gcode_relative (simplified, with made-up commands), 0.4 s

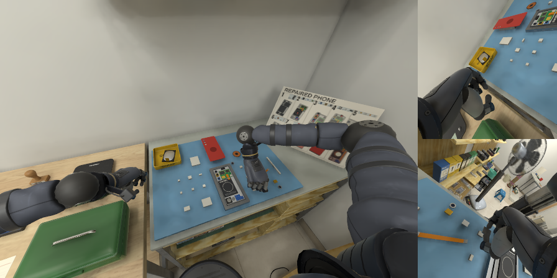R 367 -278 925, -4 0 -100, -99 -11 4, 5, tips 18 32 106, 18 61 108, 7 43 66, -10 41 59, -22 41 54. L 440 168 969, 0 0 -100, -90 43 0, 6, tips 18 -32 106, 18 -61 108, 7 -43 74, -10 -40 66, -21 -39 59. Base. Camera 131 -20 1459, 71 -18 -68, -24 -97 0

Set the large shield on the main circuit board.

T1 G91 G1 X0.2 Y-0.2 Z3.5 A0.0 B0.0 C0.0 S0.0
T2 G91 G1 X0.0 Y0.0 Z0.0 A0.0 B0.0 C0.0 S6.1
